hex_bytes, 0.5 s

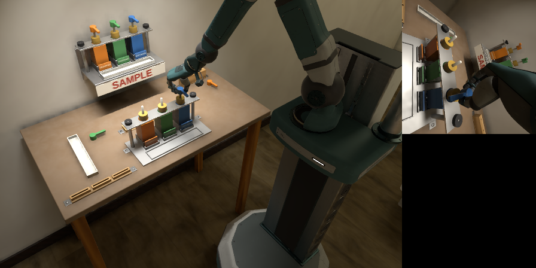R -73 695 1012, 7 96 28, -97 0 23, 19, tips 15 27 124, 22 60 125, 4 60 126. Base. Camera 1720, 1 67 74, 100 -2 0

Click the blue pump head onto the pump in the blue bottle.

7FF7FD7FB800800800BB07F574A82180587E8167FC86C81F800800800
